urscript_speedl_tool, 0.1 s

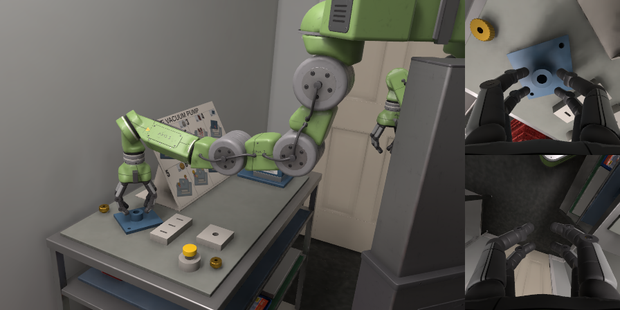R 597 470 1362, 0 100 0, -100 0 4, 26, tips 19 -21 147, 18 21 146, -18 21 147, -18 -21 146. L -260 582 1033, 0 100 0, 96 0 27, 43, tips 18 30 146, 18 -30 147, -18 -30 147, -18 30 147. Base. Camera 644, 2 36 93, 100 -5 0

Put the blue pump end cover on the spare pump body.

speedl(in_tool([0.000, 0.000, 0.000, 0.00, 0.00, 0.00]), a=5) # right
rq_move(202) # right
set_thumb([0.000, 0.000, 0.000]) # right
set_index([0.000, 0.000, 0.000]) # right
set_middle([0.000, 0.000, 0.000]) # right
set_ring([0.000, 0.000, 0.000]) # right
speedl(in_tool([0.004, 0.000, 0.061, 0.00, 0.00, 0.00]), a=5) # left
rq_move(182) # left
set_thumb([0.000, -0.030, 0.000]) # left
set_index([0.000, 0.020, 0.000]) # left
set_middle([0.000, 0.020, 0.000]) # left
set_ring([0.000, -0.020, 0.000]) # left
set_base([0.000, 0.000, 0.00])
